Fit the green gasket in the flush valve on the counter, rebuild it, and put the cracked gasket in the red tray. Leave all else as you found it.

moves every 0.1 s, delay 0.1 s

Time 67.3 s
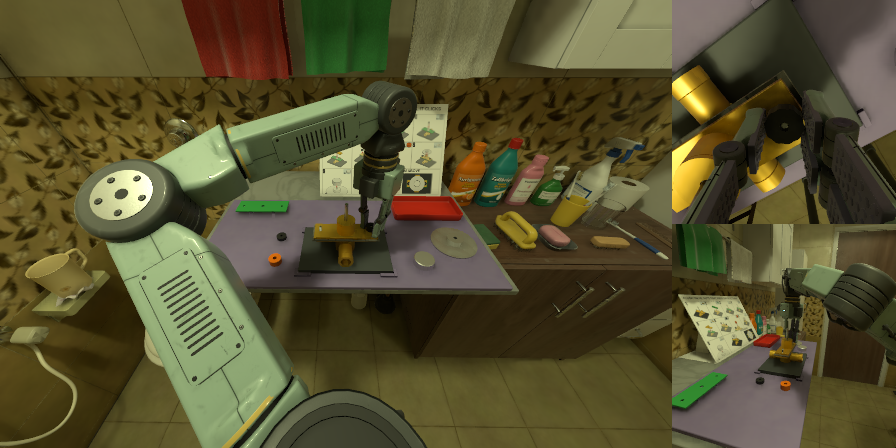C541 R521585348500600500592500461025e445542303

R499500500500447499500e500501500
R499499500500447499500e499502500
R499499500500447500500e500498499
R500499500500447500500e500498499
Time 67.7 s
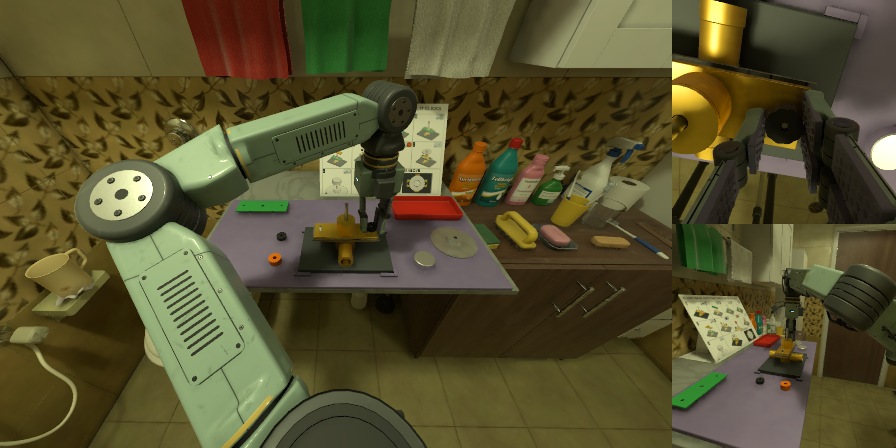C541 R521584348500600500592500539025e445541302

R500499500500447500500e500496498
R500499500500446500500e500500500
R500499500500447500500e500496497
R500499500500447499500e501489493
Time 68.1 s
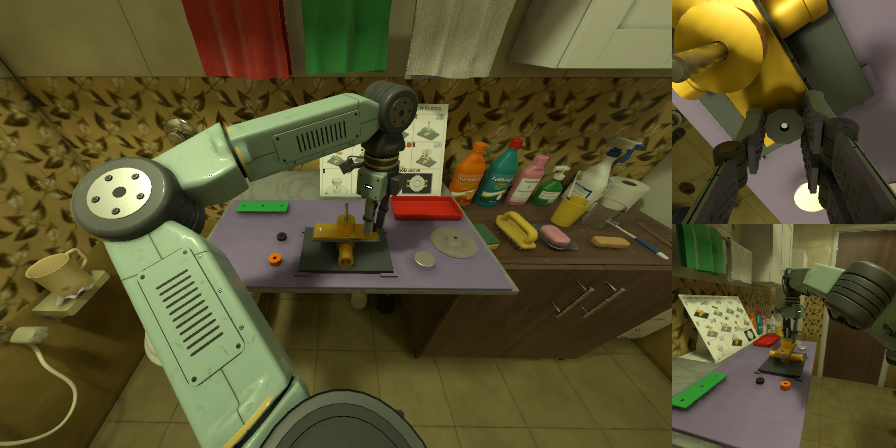C541 R521584348500600500535500594025e445540302

R500499500500451499500e500494496
R500499500500469500500
R500499500500489500500
hold
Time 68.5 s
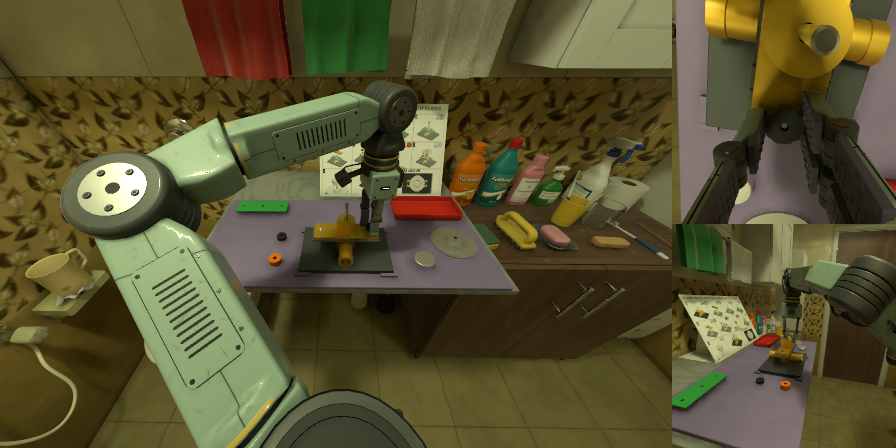C541 R521584348500600500480500598025e445538301

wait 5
R500498500
hold
hold
R500500500
hold
hold
hold
R499499500500512500510
R499498500500526500509
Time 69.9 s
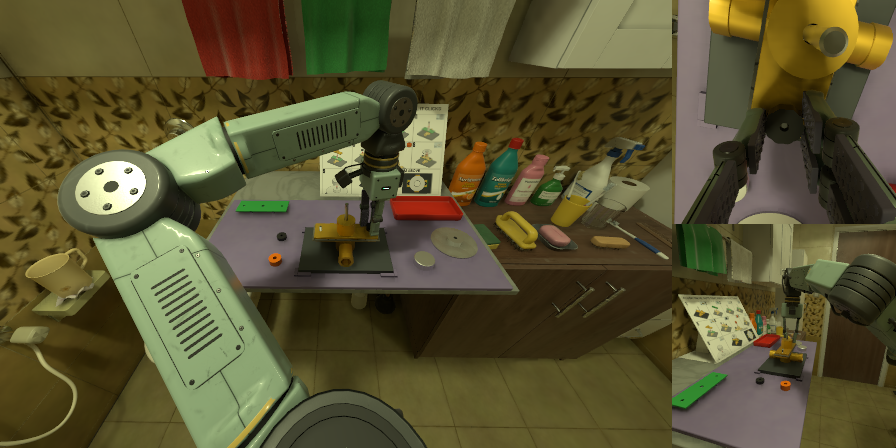C541 R521584348500600500481500598025e445539301

R499498500500540500500
R500500500500552500500
R501501500500556500500e500526515
R500501500500557500500e501517510
